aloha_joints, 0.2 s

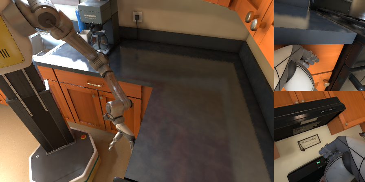R joints 38 28 -15 112 -136 44 -118, 639 17 1316, 25 91 -34, 91 -10 41, 104, tips 9 -10 133, 25 112 135, 7 113 135, -11 113 131. L joints -15 33 -4 90 -132 17 -137, 497 356 816, 46 -55 -69, -76 -64 0, 104, tips 8 14 131, 25 -116 133, 6 -119 132, -11 -117 129. Torso joints 883. Camera 846 239 1568, -64 36 -67, 48 87 1
[-0.270, 0.574, -0.067, 1.562, -2.309, 0.294, -2.398, 1.00, 0.008, 0.014, 0.131, 0.025, -0.116, 0.133, 0.006, -0.119, 0.132, -0.011, -0.117, 0.129, 0.656, 0.481, -0.260, 1.951, -2.371, 0.769, -2.054, 1.00, 0.009, -0.010, 0.133, 0.025, 0.112, 0.135, 0.007, 0.113, 0.135, -0.011, 0.113, 0.131, 0.883]

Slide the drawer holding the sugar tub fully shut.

[-0.245, 0.601, -0.087, 1.528, -2.280, 0.279, -2.397, 1.00, 0.008, 0.014, 0.131, 0.024, -0.116, 0.133, 0.006, -0.117, 0.132, -0.011, -0.117, 0.129, 0.658, 0.480, -0.262, 1.945, -2.370, 0.767, -2.056, 1.00, 0.009, -0.010, 0.133, 0.025, 0.112, 0.135, 0.007, 0.113, 0.135, -0.011, 0.113, 0.131, 0.882]
